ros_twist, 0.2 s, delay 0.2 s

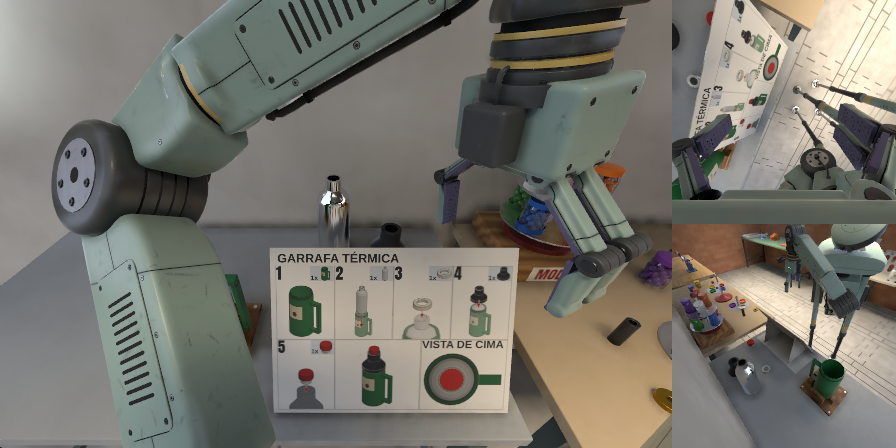R 332 -263 400, -10 -8 -99, -99 9 9, 120. Base. Camera 233 -42 573, 71 -38 -59, -47 -88 0

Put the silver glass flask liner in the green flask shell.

twist: {linear: {x: 0.000, y: 0.000, z: 0.000}, angular: {x: 0.00, y: 0.00, z: 0.00}}
gripper: {position: 0.120}
cmd_vel: {linear: {x: 0.048, y: -0.117}, angular: {z: 0.06}}
